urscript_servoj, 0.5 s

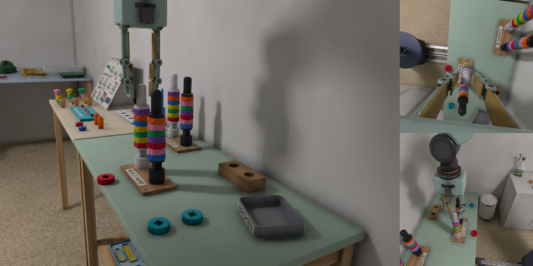R joints 2 43 93 0 44 89, 864 -33 245, 0 0 -100, 100 -3 0, 50. Torso joints 157. Camera 559 -885 377, 48 83 -27, 87 -49 3
servoj([0.0391, 0.7505, 1.6222, -0.0013, 0.7715, 1.5614])
rq_move(183)
set_torso([0.157])

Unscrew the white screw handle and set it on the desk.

servoj([0.0374, 0.7575, 1.6290, -0.0071, 0.7525, 1.6412])
rq_move(241)
